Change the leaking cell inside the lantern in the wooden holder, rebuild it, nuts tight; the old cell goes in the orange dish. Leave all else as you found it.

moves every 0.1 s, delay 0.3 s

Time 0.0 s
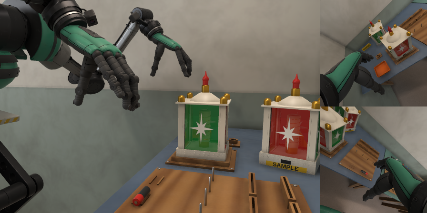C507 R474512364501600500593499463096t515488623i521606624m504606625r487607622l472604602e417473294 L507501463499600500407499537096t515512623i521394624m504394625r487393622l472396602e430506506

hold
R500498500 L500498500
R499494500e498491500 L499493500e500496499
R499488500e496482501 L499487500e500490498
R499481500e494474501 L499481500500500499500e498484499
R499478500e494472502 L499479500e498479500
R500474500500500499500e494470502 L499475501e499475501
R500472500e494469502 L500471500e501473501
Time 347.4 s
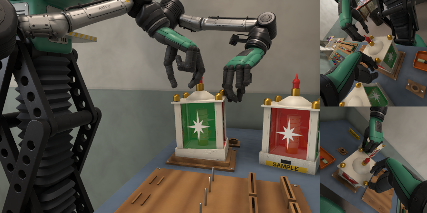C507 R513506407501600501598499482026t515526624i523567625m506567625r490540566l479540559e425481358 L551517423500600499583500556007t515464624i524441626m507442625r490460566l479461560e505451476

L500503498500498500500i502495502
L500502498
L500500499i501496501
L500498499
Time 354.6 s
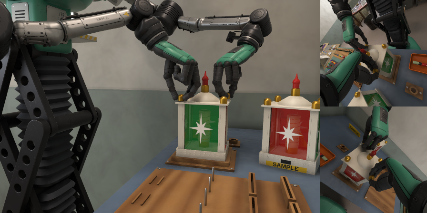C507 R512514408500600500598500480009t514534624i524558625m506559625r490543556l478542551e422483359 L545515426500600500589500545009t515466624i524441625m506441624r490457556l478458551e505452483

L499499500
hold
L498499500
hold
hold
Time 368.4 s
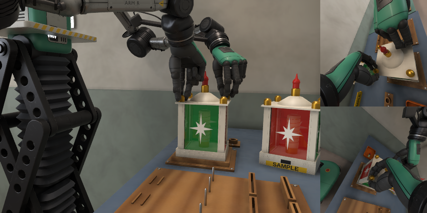C507 R512514407497600496533504594019t515530624i524563625m507564625r490540561l479540555e436470342 L544515426506600498467504594018t516470624i523437625m506436625r491460560l478461555e481469512

R500499500503473499500t500502500i499500500m500499500 L501500500500472503500t500498499i500502499m500502499r499500501
R500499500500504500500t501507498i499498499m499497498r500501499l500500499 L500501500501504501500t501493498i499503499m500504498r499500498l500500498
R499500501499535501500t501512496i499495498m499495497r500500497l501500497 L500501500501536500500t502488496i499505498m500506497r500500497
R499500500500555500500 L500500501501556500500r500500497l501500497
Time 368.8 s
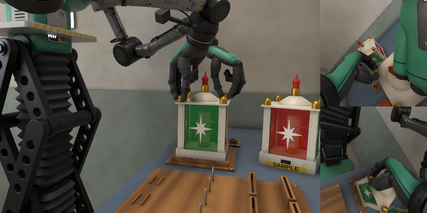C507 R513513407500600500461500592013t515533625i524560625m507560626r490540566l479539559e451463349 L544515425500600499412500548012t515467625i524440626m506439626r491460566l479461560e469479503

R499499500501562500500t500509497i499496499r500500497l501501497e451521480 L500500501501562500500t501488496i499506498r500500497l501500497e536474517
R499499501501563500500t501510497r500500497 L500500500500563500500t500488496r500500497
R499499501500563500500t501511497i499495499m500495498r500500497l500500498 L500500500500563500500r500500497l500500498
R499499501500563499500t502512496r500500497l500500498e462523514 L500500500500564501500t499488496r500500497l500500498
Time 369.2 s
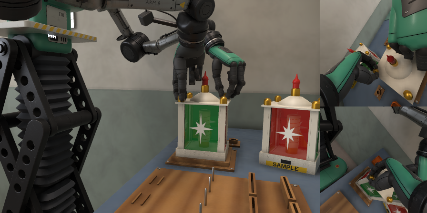C507 R513514407500600499510501599010t515534624i524560625m506560625r490540563l479539557e444466344 L544515426500600501446499584010t516465624i524440625m506440625r490460563l479461557e475475508

R499499501500563499500l500500498 L500500500500563501500
R500499501500563500500i499495498m500494497r500501497l500501498 L500500499500563501500r500499497l500499498
R500499501499564500500l500501498 L500500499500563500500
R500499500499551499500 L500499499500550500500
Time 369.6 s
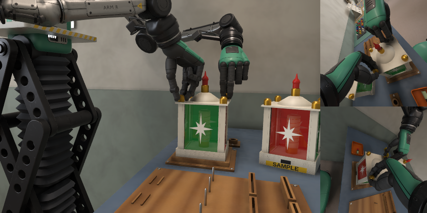C507 R512514408499600500583501556010t514535624i524560625m506560625r490540559l479540554e427475344 L544515426500600501531499595010t516465624i523441625m506440625r490460560l479460554e490466503

R500499500499528499500m500494498r499501499l500501499 L500499500500527500500r500499499l500499498
Rt501506498i500497499m500497499r500501500 Lt500494498i500503499m500503499l500500499
Rt499500500i500500501m500499500r500500501l500500501 Lt500501500i500501500m500501500r500500501l500500501
R500499500500486501500t500499500i500501500m500501500l500499501 L499500500498486500500i500499500m500499500r500501501
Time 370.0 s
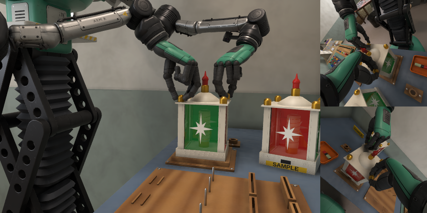C507 R512514408500600501599500483010t514535624i524559625m506560624r490541557l478541552e419484362 L545515426500600500588500548010t516466624i523441625m506440625r490459557l479459553e503455484

R500499500501463503500t500499500i500502500m500502500r500499500 L499500501494463500500t500501500i500498500m500498500
R500499500502445503500t500498500i500502500m500502500 L499499502493445500500t500501500i500497500m500497500
R500498500502438502500i500502500m500502500 L499499502495438500500t500502500i500497500m500497500
R500498500502437500500 L499499500497436499500
